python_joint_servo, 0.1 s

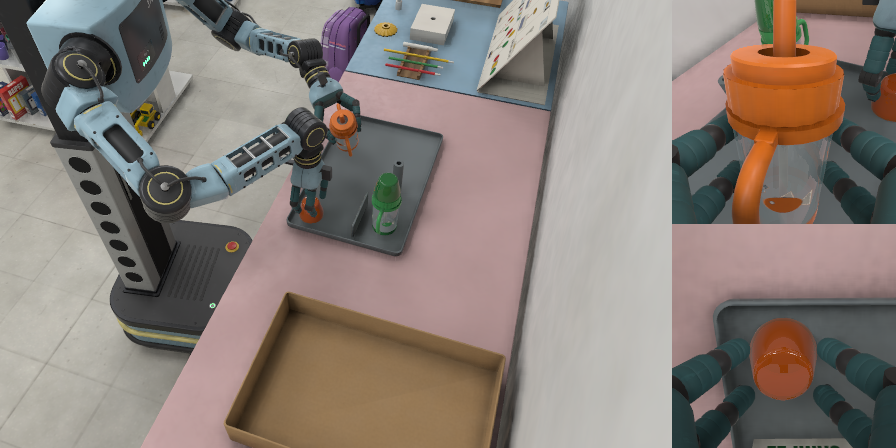R joints 54 36 -62 91 -118 95 148, 500 -170 50, 0 0 -100, 19 98 0, 43, tips 19 -30 131, 19 29 131, -19 29 131, -19 -29 131. L joints 22 24 -35 103 -130 45 -124, 554 1 122, 55 -71 -45, -84 -49 -25, 51, tips 19 33 131, 19 -34 131, -19 -33 131, -19 32 131. Torso joints 718. Base. Camera 707 -1052 1060, -11 63 -77, 99 15 -1
right.servo_j([0.947, 0.622, -1.081, 1.587, -2.068, 1.655, 2.580])
right.gripper.move(0.043)
right.move_thumb(0.019, -0.030, 0.131)
right.move_index(0.019, 0.029, 0.131)
right.move_middle(-0.019, 0.029, 0.131)
right.move_ring(-0.019, -0.029, 0.131)
left.servo_j([0.392, 0.419, -0.612, 1.804, -2.272, 0.792, -2.168])
left.gripper.move(0.051)
left.move_thumb(0.019, 0.033, 0.131)
left.move_index(0.019, -0.034, 0.131)
left.move_middle(-0.019, -0.033, 0.131)
left.move_ring(-0.019, 0.032, 0.131)
torso.move(0.718)
base.move(0.000, 0.000, 0.000)

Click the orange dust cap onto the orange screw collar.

right.servo_j([0.927, 0.618, -1.093, 1.567, -2.086, 1.622, 2.570])
right.gripper.move(0.048)
right.move_thumb(0.019, -0.032, 0.131)
right.move_index(0.019, 0.032, 0.131)
right.move_middle(-0.019, 0.032, 0.131)
right.move_ring(-0.019, -0.032, 0.131)
left.gripper.move(0.036)
left.move_thumb(0.019, 0.003, 0.122)
left.move_index(0.019, 0.012, 0.109)
left.move_middle(-0.019, 0.012, 0.109)
left.move_ring(-0.019, -0.012, 0.110)
